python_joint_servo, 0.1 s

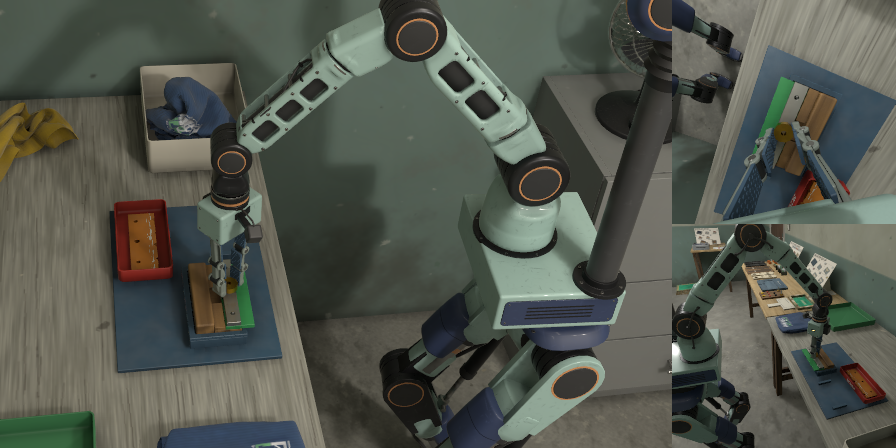R joints 0 36 -1 101 2 42 48, 533 -5 79, 0 0 -100, 77 64 1, 29. Torso joints 348. Base. Camera 627 1343 1365, -15 -75 -65, -99 13 8
arm.servo_j([-0.009, 0.629, -0.026, 1.768, 0.027, 0.740, 0.840])
arm.gripper.move(0.029)
torso.move(0.348)
base.move(0.000, 0.000, 0.000)

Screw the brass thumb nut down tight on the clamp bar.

arm.servo_j([-0.109, 0.640, -0.150, 1.763, 0.128, 0.756, 1.237])
arm.gripper.move(0.020)
